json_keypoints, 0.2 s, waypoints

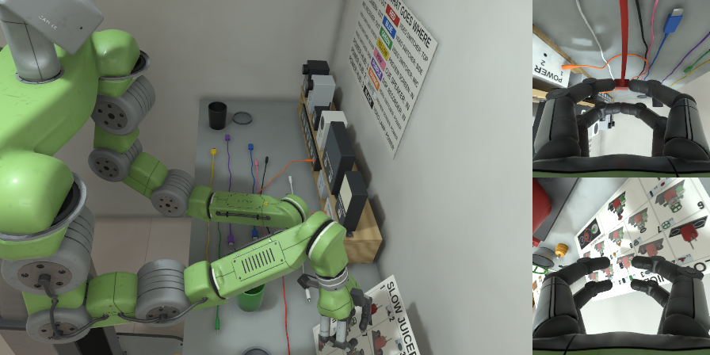R 604 -175 279, 39 -26 -88, 56 83 0, 26, tips 18 -21 131, 18 21 131, -18 21 131, -18 -21 131. L 492 305 125, 3 71 -71, -100 5 0, 15, tips 18 16 130, 18 -15 130, -18 -6 130, -18 5 129. Base. Camera 366 -580 1070, 5 73 -68, 100 2 9
{"right": {"points": [557.2, -143.8, 384.8, 591.2, -194.2, 278.8, 617.0, -156.0, 278.9], "thumb": [18.3, -21.0, 131.0], "index": [18.4, 21.1, 130.7], "middle": [-18.4, 20.5, 131.3], "ring": [-18.4, -20.7, 131.1]}, "left": {"points": [488.6, 220.2, 210.2, 475.0, 305.6, 125.2, 509.9, 304.0, 125.2], "thumb": [18.3, 15.7, 130.5], "index": [18.4, -15.2, 130.3], "middle": [-18.4, -5.9, 129.8], "ring": [-18.4, 5.1, 129.4]}, "base": [0.0, 0.0, 0.000]}

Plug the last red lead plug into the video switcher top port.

{"right": {"points": [557.4, -144.1, 384.7, 591.3, -194.4, 278.7, 617.1, -156.3, 278.8], "thumb": [18.3, -20.9, 131.0], "index": [18.4, 21.2, 130.6], "middle": [-18.4, 20.6, 131.2], "ring": [-18.4, -20.8, 131.0]}, "left": {"points": [488.7, 220.1, 210.2, 482.6, 305.2, 125.2, 502.6, 304.2, 125.2], "thumb": [18.3, 10.2, 127.8], "index": [18.4, -6.2, 126.0], "middle": [-18.4, 1.5, 125.4], "ring": [-18.4, -2.0, 126.0]}, "base": [0.4, 58.3, -0.019]}
